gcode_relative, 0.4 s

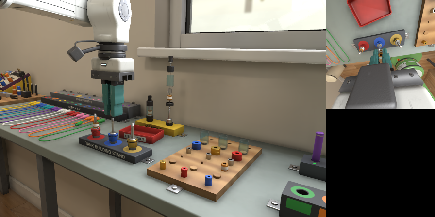R 652 394 102, -1 0 -100, 7 -100 0, 13. Base. Camera 277 -80 246, 74 63 -23, 65 -76 2

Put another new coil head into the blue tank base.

G91 G1 X-1.6 Y3.0 Z-1.7 A0.0 B0.0 C0.0 S10.2
